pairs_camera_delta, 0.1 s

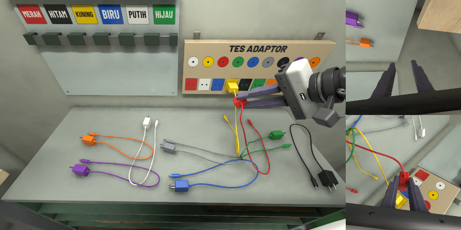R 219 -44 457, -47 7 88, -59 -77 -26, 23. L -469 63 351, -22 6 97, -95 21 -23, 40. Base. Head -16 43. Camera 500, 0 -73 -68

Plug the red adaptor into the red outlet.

R: position x=-52 y=+0 z=+10 rotation rx=+4.0 ry=-8.9 rz=+8.1 grip=-23 | L: position x=+0 y=+0 z=+0 | base forward=+0 left=+0 turn_left=+0.0 | head pan=+0.1 tilt=-0.1
